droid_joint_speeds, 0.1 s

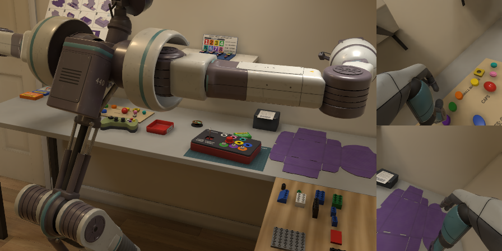R joints 122 84 -90 95 77 -60 23, 714 -635 283, 0 1 -100, 99 -16 0, 119, tips 21 -14 152, 30 130 154, 6 130 155. L joints 100 79 -85 91 80 -40 10, 743 585 112, 3 0 -100, -99 10 -3, 12, tips 25 -35 133, 26 -81 135, 9 -54 93. Torso joints 439. Base. Camera -881 -785 729, 83 43 -36, 48 -88 5

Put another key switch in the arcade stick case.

[0.00, 0.00, 0.00, 0.00, 0.00, 0.00, 0.00, 0.00, 0.000, 0.000, 0.000, 0.000, 0.000, 0.000, 0.000, 0.000, 0.000, -0.09, -0.08, 0.08, -0.62, 0.58, 0.11, -0.90, 0.90, 0.000, 0.000, 0.000, 0.000, 0.000, 0.000, 0.000, 0.000, 0.000, -0.001, 0.000, 0.000, 0.00]
